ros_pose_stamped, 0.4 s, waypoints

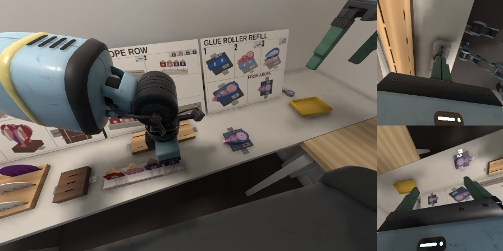R 418 -401 1102, 0 0 -100, 0 100 0, 110. L 388 -4 881, 0 0 -100, -100 -1 0, 1. Base. Camera 213 -17 1225, 62 -14 -77, -23 -97 0
right_pose: {position: {x: 0.4178, y: -0.4010, z: 1.1020}, orientation: {x: 0.000, y: 1.000, z: 0.000, w: 0.000}}
right_gripper: {position: 0.1100}
left_pose: {position: {x: 0.3876, y: -0.0040, z: 0.8807}, orientation: {x: 0.712, y: -0.702, z: -0.001, w: 0.001}}
left_gripper: {position: 0.0006}
base: {forward: 0.0000, left: 0.0000, turn_left: 0.000}

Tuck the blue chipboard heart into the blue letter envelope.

right_pose: {position: {x: 0.4179, y: -0.4011, z: 1.1020}, orientation: {x: 0.000, y: 1.000, z: 0.000, w: 0.000}}
left_pose: {position: {x: 0.3860, y: -0.0035, z: 0.8740}, orientation: {x: 0.712, y: -0.702, z: 0.000, w: 0.001}}
left_gripper: {position: 0.0002}
